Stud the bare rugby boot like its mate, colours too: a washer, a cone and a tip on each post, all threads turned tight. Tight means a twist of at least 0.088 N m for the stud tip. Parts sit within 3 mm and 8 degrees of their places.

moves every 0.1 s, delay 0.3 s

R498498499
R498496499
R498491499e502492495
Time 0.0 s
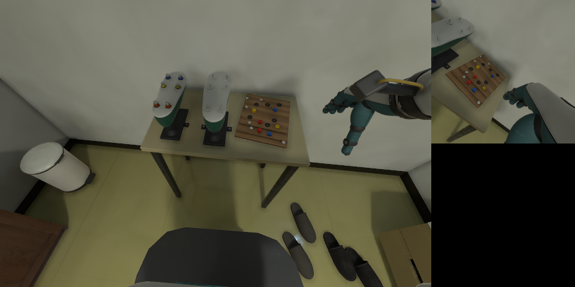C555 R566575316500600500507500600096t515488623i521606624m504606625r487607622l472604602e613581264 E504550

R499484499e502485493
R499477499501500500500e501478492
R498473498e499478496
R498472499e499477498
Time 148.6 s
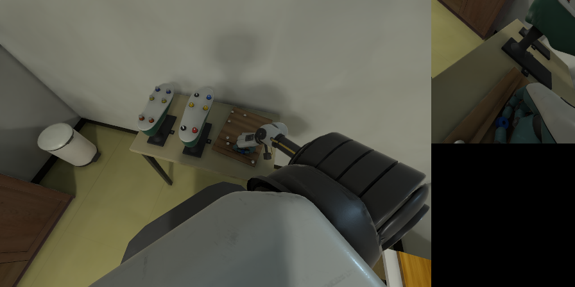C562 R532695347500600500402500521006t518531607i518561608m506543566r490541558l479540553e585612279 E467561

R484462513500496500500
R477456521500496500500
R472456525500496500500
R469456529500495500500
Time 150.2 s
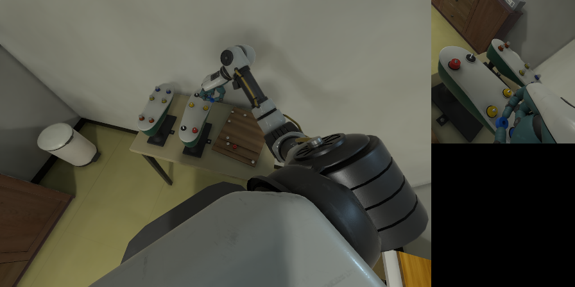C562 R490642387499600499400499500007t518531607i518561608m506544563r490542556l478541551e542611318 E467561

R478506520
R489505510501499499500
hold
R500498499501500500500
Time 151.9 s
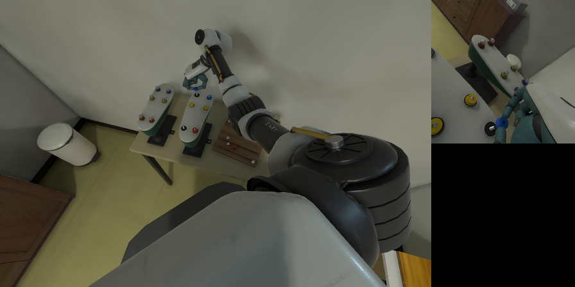C562 R476644400500600500400500493007t518531607i518561608m506544563r490542556l478541551e521600328 E467561

R500508499
R499505498
R499503498
R499502498
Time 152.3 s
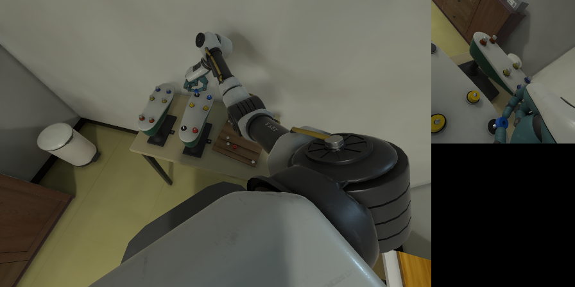C562 R477648400500600500400500493007t518531607i518561608m506544563r490542556l478541551e521600328 E467561

R500502499
R500503499
R500503499
R500504498
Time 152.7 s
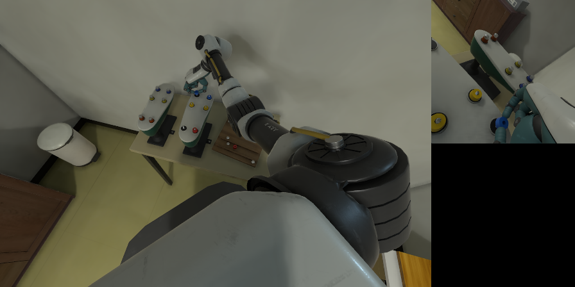C562 R477650400500600500400500493007t518531607i518561608m506544563r490542556l478541551e520600328 E467561

R500504498
hold
hold
R499498498
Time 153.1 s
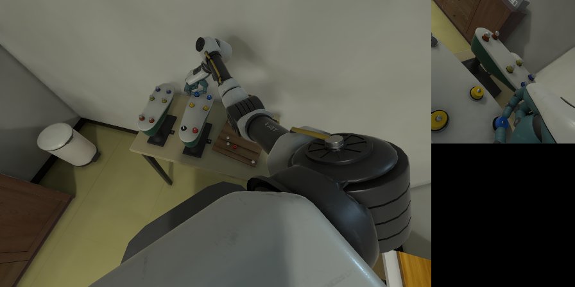C562 R477652400500600500400500493007t518531607i518561608m506544563r490542556l478541551e520600328 E467561

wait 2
Rt500503499i501496499
Rt499500500i500499500
R500497499t500498500i500502500
Rt500495501i499505500
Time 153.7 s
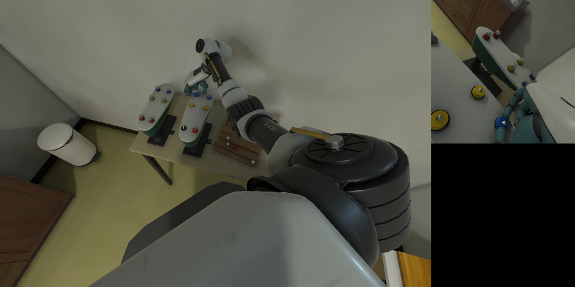C562 R477652400500600500400500493007t518531607i518561608m506544563r490542556l478541551e520600328 E467561

Rt500494500i499507500m500499503r500499502l500499502
Rt499496499m500500506r500498506l501497503
Rt500499499i500502499m500499507r500499505l500498505
Rm500500506
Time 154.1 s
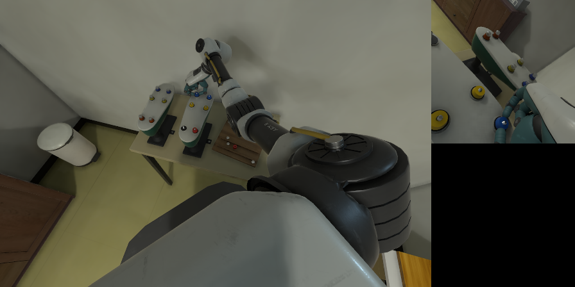C562 R477652400500600500400500493012t518527607i518565608m506544563r490542556l478541551e520600328 E467561

R502493496t500501500m500500505r500500502l501500502
R506482493501501500500r500500502l501500502
R513478486503502500500m500500502r500500502
R522482476504502500500r500500502l500500502
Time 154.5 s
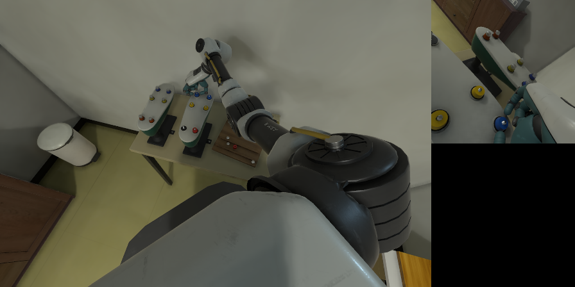C562 R477651399500600500400500493015t517525606i517568607m506543572r490541562l478539556e520600328 E467561

R528489469504502500500r500500502
R534494464504503500500r500500502l500500502
R538499460505504500500
R540507457505504499500
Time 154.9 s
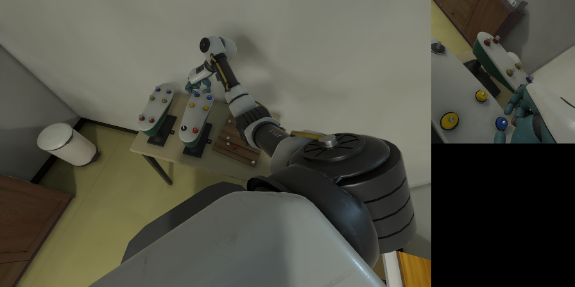C562 R484645392500600505400500496015t517526606i517568607m506543574r490540564l478539558e533610320 E467561

R538515458505503500500
R533525462505503500500
R530533467505504500500
R526541471505504500500
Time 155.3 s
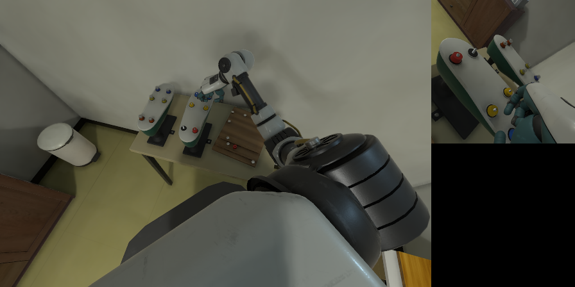C562 R500648377501599512400501501015t517526606i517568607m506543574r490541566l478539560e560616306 E467561

R524545474506504500500
R522547476506504499500
R521548476506504499500
R520547477506503500500
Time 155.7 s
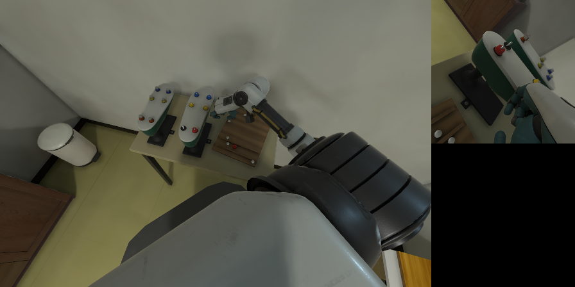C562 R509661367501598518400500506015t517526606i517568607m506543574r490541566l478539560e577614290 E467561

R519545478506503500500
R515539483505503499500
R509531489504503499500
R504518495
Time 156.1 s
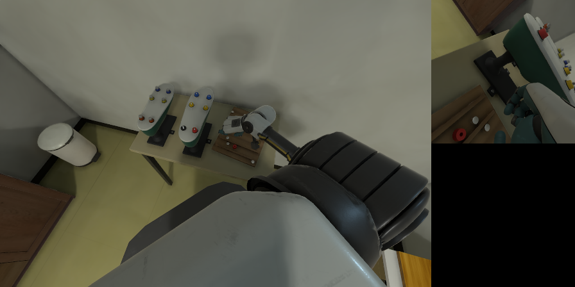C562 R518680358503596526401500511015t517526606i517568607m506543574r490541566l478539560e580616276 E467561

hold
hold
hold
hold
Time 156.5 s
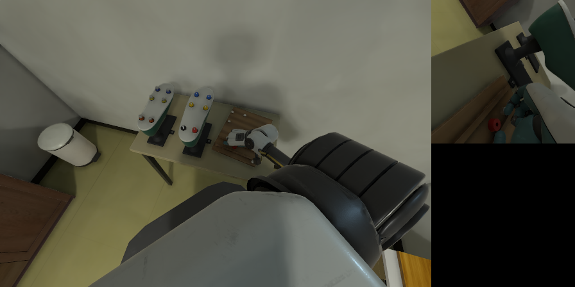C562 R522691354504595531401500514015t517526606i517568607m506543574r490541566l478539560e578618271 E467561

hold
R498498501
R497499502
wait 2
R499498500
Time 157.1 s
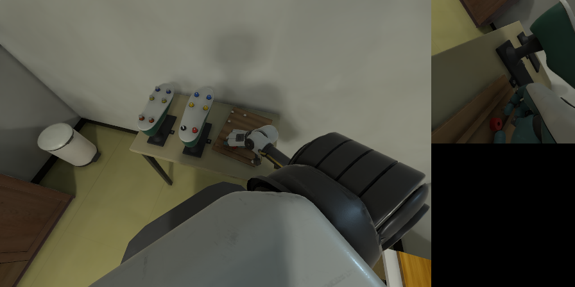C562 R522691354504595531401500514015t517526606i517568607m506543574r490541566l478539560e578618272 E467561

hold
R499500500
R499504500
R499507500
R499507500
R499506500
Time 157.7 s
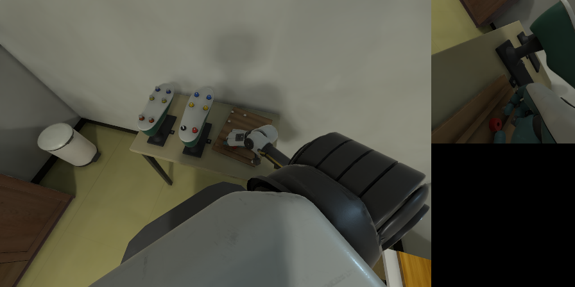C562 R522692355504595531401500514015t517526606i517568607m506543574r490541566l478539560e577619272 E467561

R499504500
R500503499
hold
hold
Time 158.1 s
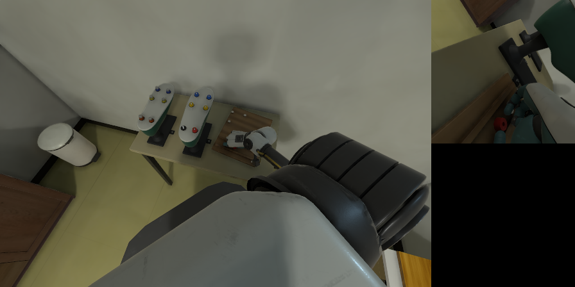C562 R522694355504595531401500514015t517526606i517568607m506543574r490541566l478539560e575620271 E467561

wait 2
Rt500505500i500496500
hold
Rt501504500i501496500
Rt501503500i501496501
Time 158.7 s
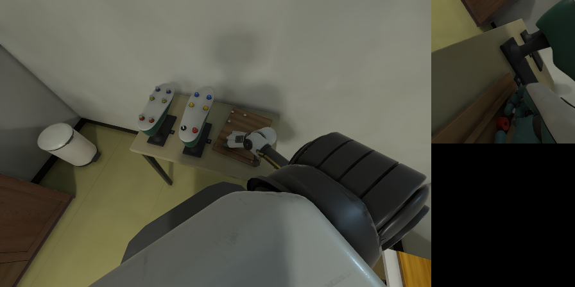C562 R522695354505595531401500514013t517527606i517567607m506543574r490541566l478539560e575620271 E467561

Ri500496501
Rt500499500i500495500
Ri500499499
Rt500502498i501498498m500500499r500500499l501500499
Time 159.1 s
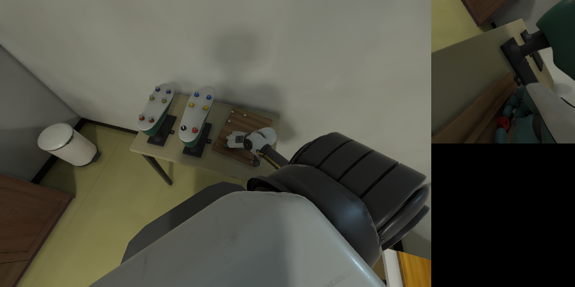C562 R522695354505595531401500514007t518530607i518562608m507543574r490541566l478539560e575620271 E467561

Rt501506498i501496498m500500497r500500497l501500497
Rt500504499i500497499
Rt500502499i500497499m500500497r500500497l501500497
Rm500500497r500500497l501501497
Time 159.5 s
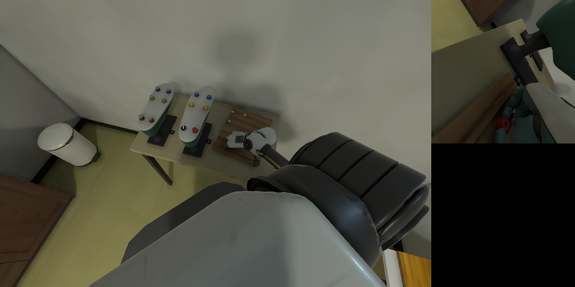C562 R522695354505595531401500514007t518530606i518561607m507544573r490541564l479539558e575620271 E467561

Rm500500497
Rm500500497r500500497l500501498
Rm500500497l500501498
Ri501496498m500500497r500501498
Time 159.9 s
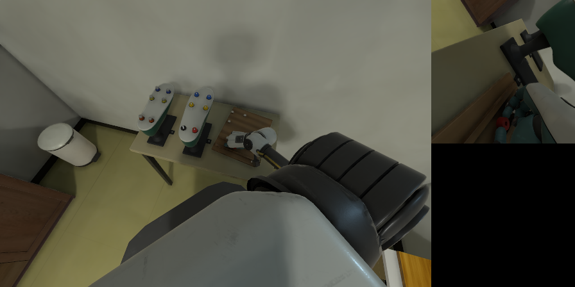C562 R522695354504595531401500514006t518531606i518561608m507544568r490541560l479540554e575620271 E467561

R498493500500499500500t499502498m500500497r500501498l500501498
R497484500500498500500m500501498
R492472500500495500500m500501498r500501498
R485463500500493500500m500501499l500501499
R477456500500491500500t500503499
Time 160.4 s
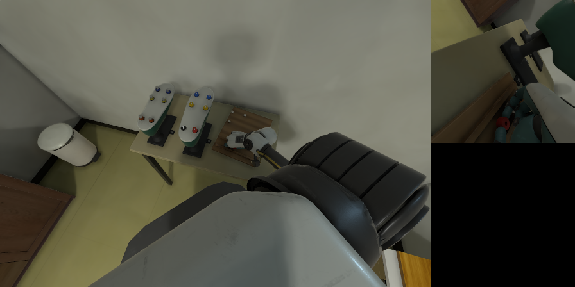C562 R522692354504595531401500513006t518531606i518561608m507544564r490541558l479541552e577619272 E467561

R471452499500491500500i501495498r499501499
R467451499500491500500i501495497
R465452499500491500500t500505498i501493497
R465453499500491500500
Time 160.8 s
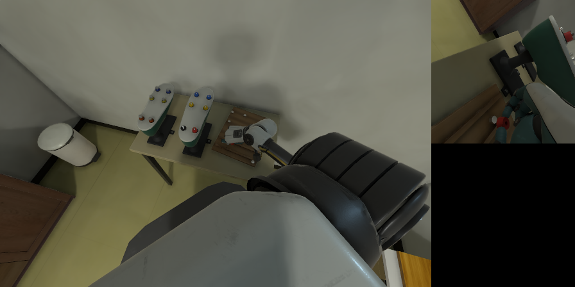C562 R514676354500595531400500502007t518531606i518561608m507545563r490542556l478542551e580617275 E467561

R465453499499491500500
R464454499499491500500i501493497
R461456499500491500500t500506497
R456462499500491500500
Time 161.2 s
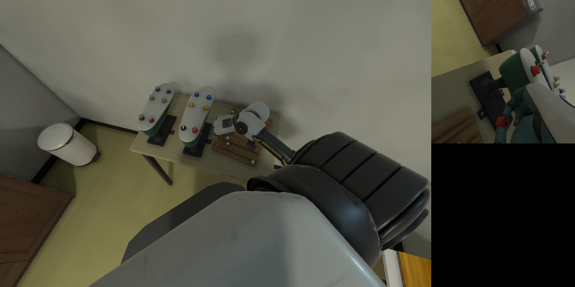C562 R502660354497595531400500491007t518531607i518561608m507545563r489543556l478542551e573620281 E467561

R451469499500491500500
R448481499499491500500
R449492498500491500500
R457501498500492500500
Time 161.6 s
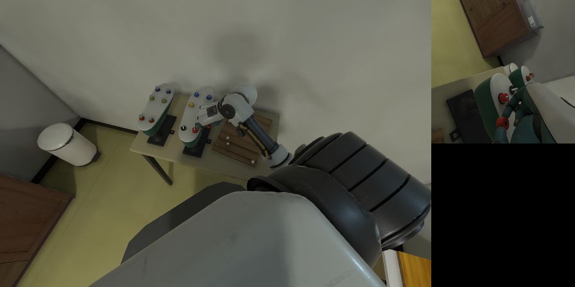C562 R486644353493595531402500479007t518531606i518561608m507545563r489543556l478542551e548627286 E467561

R469506498500494499500
R484505498
R494502499500499500500
R499499499i502492496
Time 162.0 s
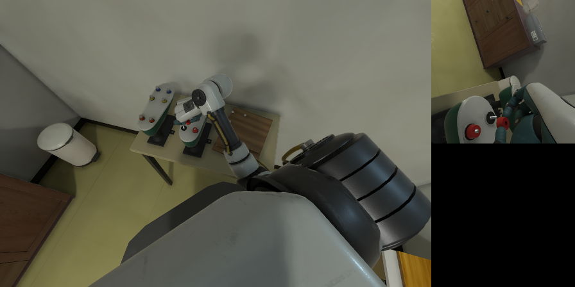C562 R468642353490595529405500468007t518531606i518561608m507545563r489543556l478542551e523628285 E467561

hold
hold
hold
hold
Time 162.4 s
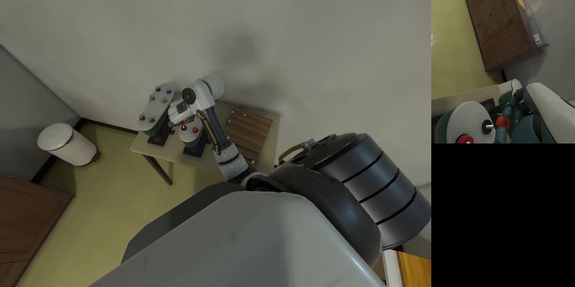C562 R465643353489595529406500466007t518531606i519561608m507545563r489543556l478542551e521628285 E467561

R500499499
hold
hold
hold
